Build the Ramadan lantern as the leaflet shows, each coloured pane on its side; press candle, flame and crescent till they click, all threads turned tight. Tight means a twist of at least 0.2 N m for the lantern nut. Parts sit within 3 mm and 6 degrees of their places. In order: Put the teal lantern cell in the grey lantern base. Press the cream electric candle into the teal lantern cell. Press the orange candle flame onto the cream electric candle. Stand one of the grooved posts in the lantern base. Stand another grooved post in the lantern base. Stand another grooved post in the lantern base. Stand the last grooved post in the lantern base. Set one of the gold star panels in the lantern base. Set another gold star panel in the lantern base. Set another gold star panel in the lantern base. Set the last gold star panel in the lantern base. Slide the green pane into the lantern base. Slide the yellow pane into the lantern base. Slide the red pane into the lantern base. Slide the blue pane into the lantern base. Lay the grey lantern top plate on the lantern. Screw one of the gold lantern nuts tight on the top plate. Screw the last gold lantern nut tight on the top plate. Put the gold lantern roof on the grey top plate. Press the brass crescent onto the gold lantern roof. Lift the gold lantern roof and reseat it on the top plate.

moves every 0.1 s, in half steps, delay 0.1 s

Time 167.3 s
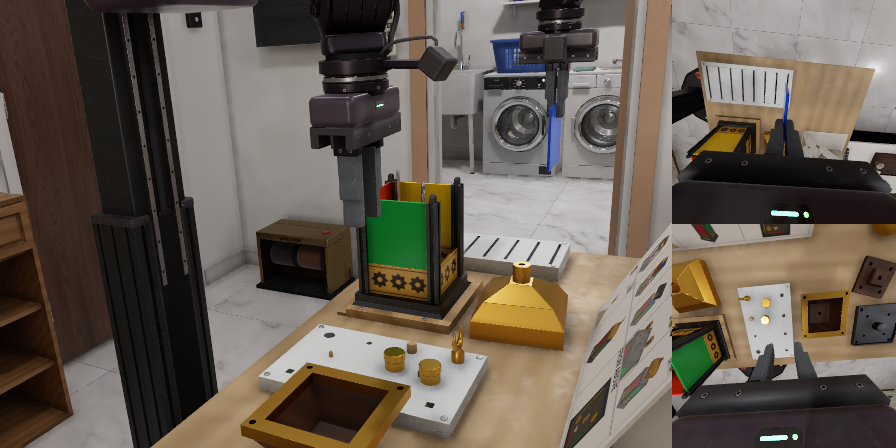C517 R506546399500600500453500412028e440443386 L585531491500600500588500453003e545437550

L414472451e496468476
L407486446e495484469
L405496446e493486459
L408498447e492488458
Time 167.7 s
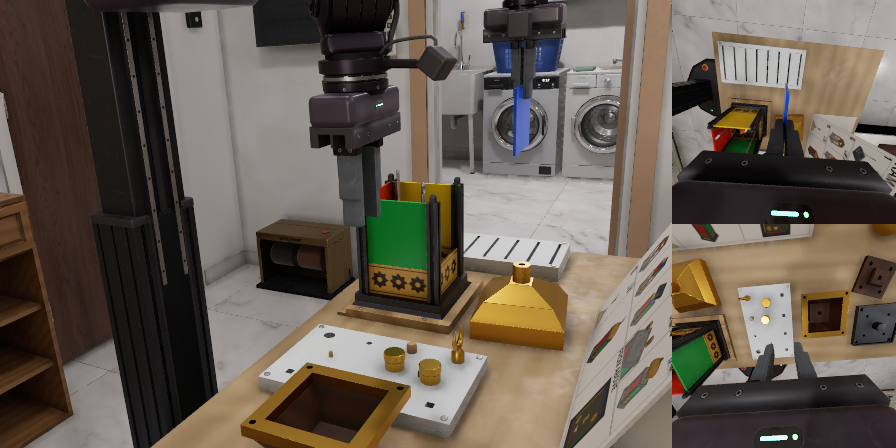C517 R506546399500600500453500412028e440443386 L569526481501600500588500453003e544432547

L407498446e491500451
L408502447e489510448
L418510454e488512450
L432516461
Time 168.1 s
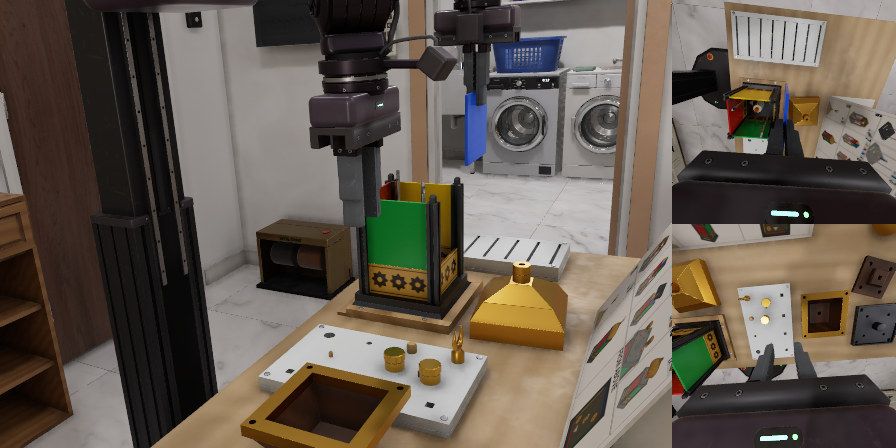C517 R506546399500600500453500412028e440443386 L548526469500600500588500453003e542431538

L453520475
L473520488
L488510499
L497502503
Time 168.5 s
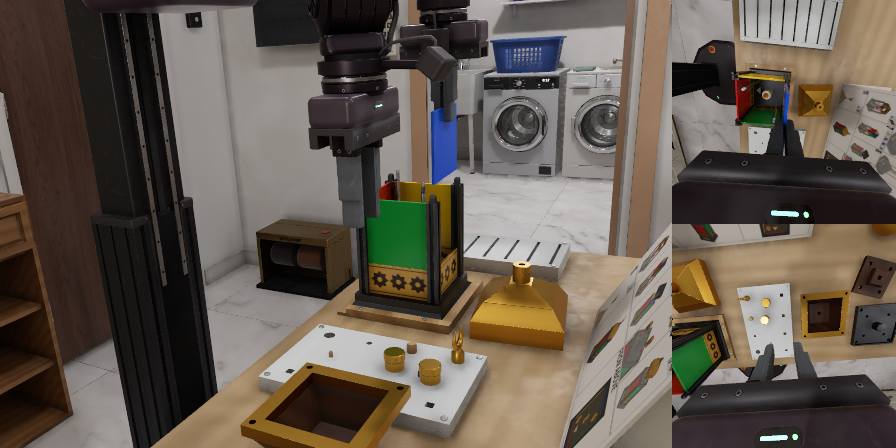C517 R506546399500600500453500412028e440443386 L537531462500600500588500453003e540434531

hold
hold
hold
hold
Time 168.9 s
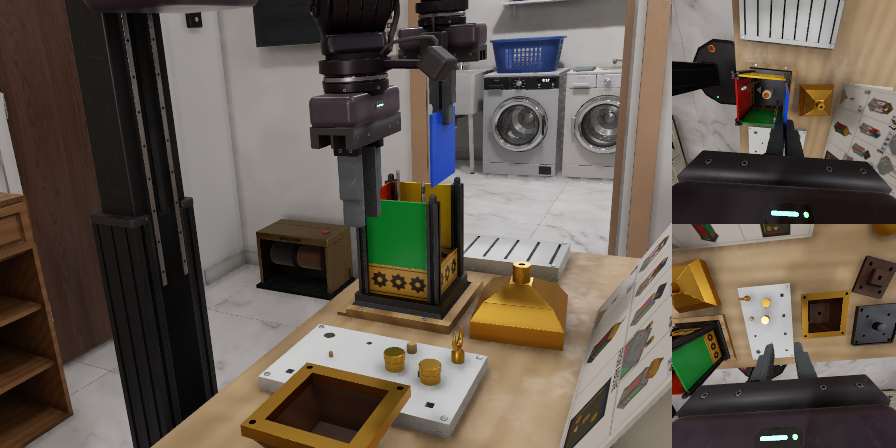C517 R506546399500600500453500412028e440443386 L537531462500600500588500453003e540434531

hold
L501500502
L503500501
L503500501
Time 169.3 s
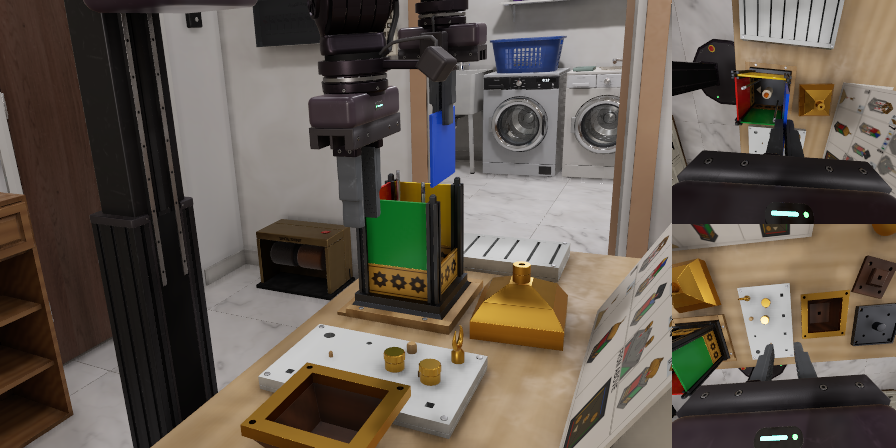C517 R506546399500600500453500412028e440443386 L537531462500600500588500453003e540434531

hold
hold
L497512503
L498524505
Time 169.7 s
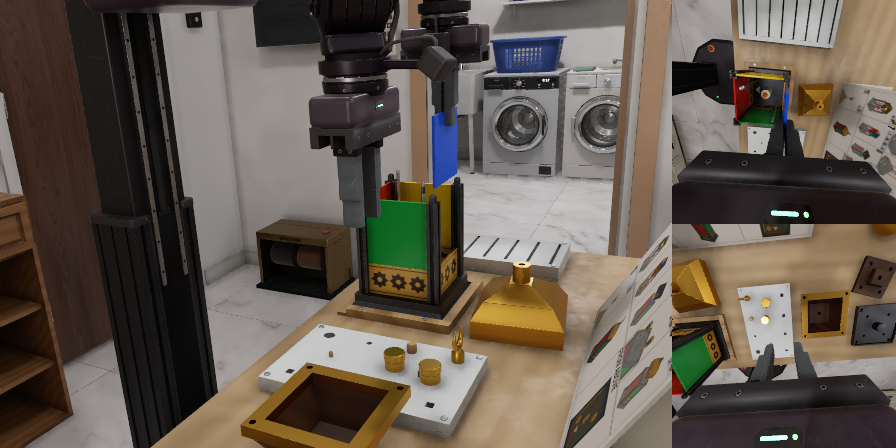C517 R506546399500600500453500412028e440443386 L538532462500600500588500453003e540435530

L500526504
L501522502
L499514503
hold
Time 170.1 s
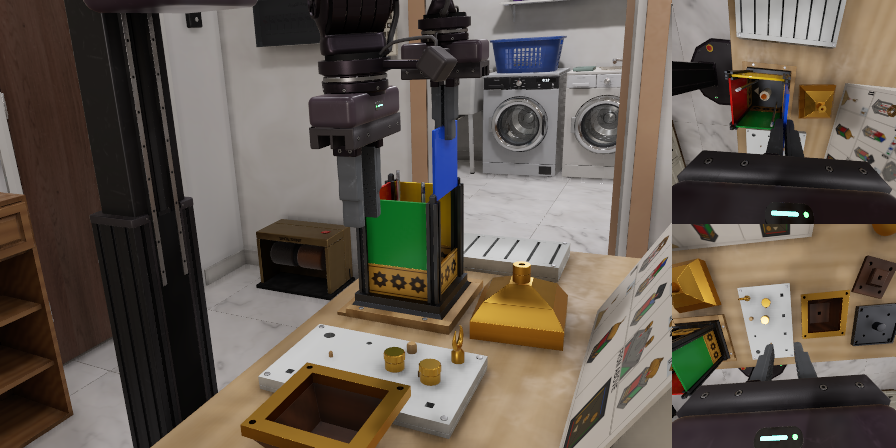C517 R506546399500600500453500412028e440443386 L538537462500600500588500453003e540438530

hold
L498512505
L499528503
L499546503
